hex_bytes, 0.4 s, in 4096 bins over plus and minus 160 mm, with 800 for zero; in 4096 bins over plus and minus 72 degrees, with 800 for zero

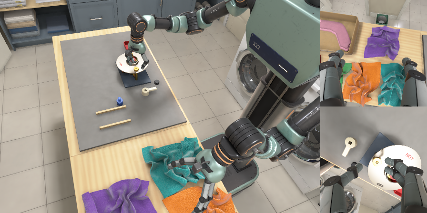R -61 790 905, 0 100 0, -86 0 51, 49, tips 0 -33 145, 12 33 147, -12 33 147. L 117 654 229, -52 82 -26, -45 0 89, 126, tips 0 75 145, 12 -74 147, -12 -74 147. Base. Camera 933, 6 78 62, 100 -7 0

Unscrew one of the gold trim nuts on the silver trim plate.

7D68677EF7F8808A219A9800800800800800800800800800800800800800800800000800800800800800800800800800800800800
